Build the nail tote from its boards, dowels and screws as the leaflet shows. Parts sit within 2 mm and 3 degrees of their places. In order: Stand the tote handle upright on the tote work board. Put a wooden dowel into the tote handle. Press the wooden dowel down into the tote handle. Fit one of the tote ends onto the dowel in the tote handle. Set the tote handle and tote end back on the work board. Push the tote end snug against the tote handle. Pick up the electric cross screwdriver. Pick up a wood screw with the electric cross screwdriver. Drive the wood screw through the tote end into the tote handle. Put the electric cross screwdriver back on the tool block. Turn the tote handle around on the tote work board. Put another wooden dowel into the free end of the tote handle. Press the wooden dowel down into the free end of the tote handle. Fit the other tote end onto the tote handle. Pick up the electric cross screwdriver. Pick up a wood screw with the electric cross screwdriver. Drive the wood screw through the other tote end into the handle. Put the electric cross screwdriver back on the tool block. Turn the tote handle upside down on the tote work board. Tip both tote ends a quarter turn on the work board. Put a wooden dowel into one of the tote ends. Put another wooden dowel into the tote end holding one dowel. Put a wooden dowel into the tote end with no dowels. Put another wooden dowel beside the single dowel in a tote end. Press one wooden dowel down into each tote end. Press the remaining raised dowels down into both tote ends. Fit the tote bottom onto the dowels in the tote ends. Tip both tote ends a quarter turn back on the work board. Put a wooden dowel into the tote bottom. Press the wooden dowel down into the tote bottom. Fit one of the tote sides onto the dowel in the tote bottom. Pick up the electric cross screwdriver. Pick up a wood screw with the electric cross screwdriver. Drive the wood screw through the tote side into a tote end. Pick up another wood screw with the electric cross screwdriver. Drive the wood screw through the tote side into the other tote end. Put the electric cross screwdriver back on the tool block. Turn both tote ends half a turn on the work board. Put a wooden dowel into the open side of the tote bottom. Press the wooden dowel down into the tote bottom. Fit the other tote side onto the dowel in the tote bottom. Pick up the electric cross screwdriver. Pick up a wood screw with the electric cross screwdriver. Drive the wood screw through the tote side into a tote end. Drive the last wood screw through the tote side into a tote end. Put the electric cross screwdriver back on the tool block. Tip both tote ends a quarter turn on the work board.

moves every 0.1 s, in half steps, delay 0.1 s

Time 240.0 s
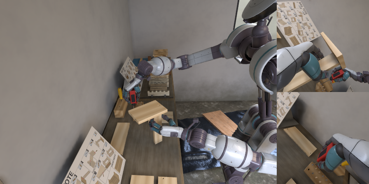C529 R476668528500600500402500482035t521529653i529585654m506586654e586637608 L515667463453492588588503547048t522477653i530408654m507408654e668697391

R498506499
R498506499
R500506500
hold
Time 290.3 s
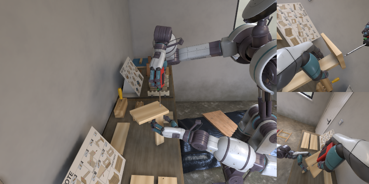C529 R520605464502600500449501414035t522529653i530584654m506585654e556612579 L517667460453492588588505547048t522477653i530408654m506408655e670695387

hold
hold
hold
hold
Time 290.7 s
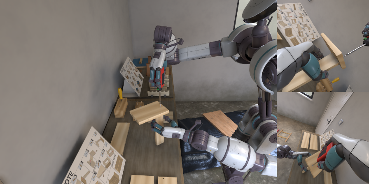C529 R520605464502600500449501414035t522529653i530584654m506585654e556612579 L517667460453492588588505547048t522477653i530408654m506408655e670695387

R499500502
hold
hold
hold
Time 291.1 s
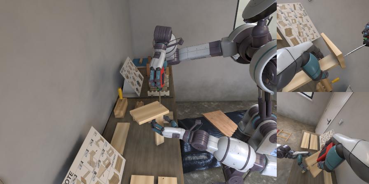C529 R520605464502600500449501414035t522529653i530584654m506585654e556612579 L517667460453492588588505547048t522476653i530408654m506408655e670695387

hold
Lt498459487m501512498
R499500502
R499506502
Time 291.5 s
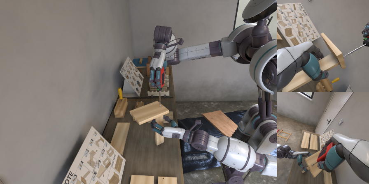C529 R520605464502600500449501414035t522529653i530584654m506585654e556612579 L517667460453492588588505547048t522476653i530408654m506408655e670695387

R499510502
R500514500
R498516499
hold
